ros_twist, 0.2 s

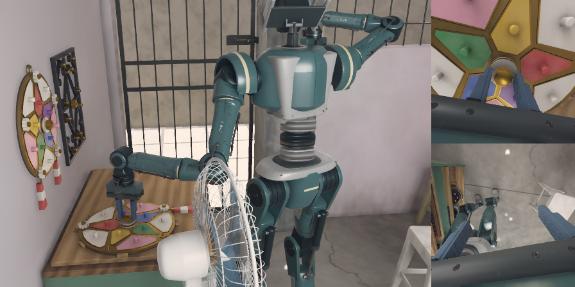R 285 -304 455, 0 0 -100, 0 -100 0, 110. L 85 601 63, 0 1 -100, 64 77 0, 36. Base. Camera -1118 867 753, 84 -42 -34, -45 -89 -1

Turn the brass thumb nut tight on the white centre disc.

right_twist: {linear: {x: 0.000, y: 0.000, z: 0.000}, angular: {x: 0.00, y: 0.00, z: 0.00}}
right_gripper: {position: 0.110}
left_twist: {linear: {x: 0.000, y: 0.000, z: 0.000}, angular: {x: 0.00, y: 0.00, z: 2.10}}
left_gripper: {position: 0.036}
cmd_vel: {linear: {x: 0.000, y: 0.000}, angular: {z: 0.00}}
